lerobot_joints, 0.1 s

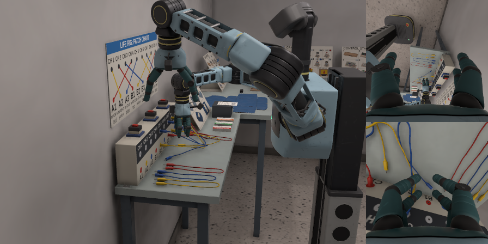R joints 96 58 -95 104 93 -89 -61, 469 -256 115, -1 0 -100, -30 96 0, 21, tips 19 -19 132, 19 18 131, -19 19 131, -19 -19 131. L joints 151 49 -123 82 -45 105 36, 437 273 404, 2 -20 -98, 100 8 0, 112, tips 19 66 131, 19 -66 131, -19 -66 131, -19 66 131. Torso joints 698. Base. Camera 289 1290 638, 11 -95 -29, -99 -11 -1
{"right_j1.pos": 95.9, "right_j2.pos": 58.1, "right_j3.pos": -95.4, "right_j4.pos": 104.3, "right_j5.pos": 93.0, "right_j6.pos": -89.4, "right_j7.pos": -61.2, "right_grip.pos": 19, "right_thumb_x.pos": 19.0, "right_thumb_y.pos": -19.2, "right_thumb_z.pos": 131.5, "right_index_x.pos": 18.6, "right_index_y.pos": 18.4, "right_index_z.pos": 131.0, "right_middle_x.pos": -18.6, "right_middle_y.pos": 18.7, "right_middle_z.pos": 131.1, "right_ring_x.pos": -18.6, "right_ring_y.pos": -18.6, "right_ring_z.pos": 131.1, "left_j1.pos": 151.4, "left_j2.pos": 49.2, "left_j3.pos": -122.9, "left_j4.pos": 82.0, "left_j5.pos": -45.2, "left_j6.pos": 105.2, "left_j7.pos": 35.8, "left_grip.pos": 100, "left_thumb_x.pos": 18.6, "left_thumb_y.pos": 66.1, "left_thumb_z.pos": 131.0, "left_index_x.pos": 18.6, "left_index_y.pos": -66.1, "left_index_z.pos": 131.0, "left_middle_x.pos": -18.6, "left_middle_y.pos": -66.1, "left_middle_z.pos": 131.0, "left_ring_x.pos": -18.6, "left_ring_y.pos": 66.2, "left_ring_z.pos": 131.0, "t1.pos": 698.1, "forward.pos": 0.0, "left.pos": 0.0, "turn_left.pos": 0.0}

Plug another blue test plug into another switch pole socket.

{"right_j1.pos": 90.2, "right_j2.pos": 54.9, "right_j3.pos": -97.5, "right_j4.pos": 102.6, "right_j5.pos": 88.9, "right_j6.pos": -83.6, "right_j7.pos": -75.1, "right_grip.pos": 20, "right_thumb_x.pos": 19.0, "right_thumb_y.pos": -19.0, "right_thumb_z.pos": 130.9, "right_index_x.pos": 18.6, "right_index_y.pos": 19.2, "right_index_z.pos": 131.3, "right_middle_x.pos": -18.6, "right_middle_y.pos": 19.2, "right_middle_z.pos": 131.7, "right_ring_x.pos": -18.6, "right_ring_y.pos": -19.0, "right_ring_z.pos": 130.8, "left_j1.pos": 151.4, "left_j2.pos": 49.2, "left_j3.pos": -122.9, "left_j4.pos": 82.1, "left_j5.pos": -45.2, "left_j6.pos": 105.2, "left_j7.pos": 35.8, "left_grip.pos": 100, "left_thumb_x.pos": 18.6, "left_thumb_y.pos": 66.1, "left_thumb_z.pos": 131.0, "left_index_x.pos": 18.6, "left_index_y.pos": -66.1, "left_index_z.pos": 131.1, "left_middle_x.pos": -18.6, "left_middle_y.pos": -66.1, "left_middle_z.pos": 131.0, "left_ring_x.pos": -18.6, "left_ring_y.pos": 66.2, "left_ring_z.pos": 131.0, "t1.pos": 698.2, "forward.pos": 0.3, "left.pos": 0.0, "turn_left.pos": 0.0}
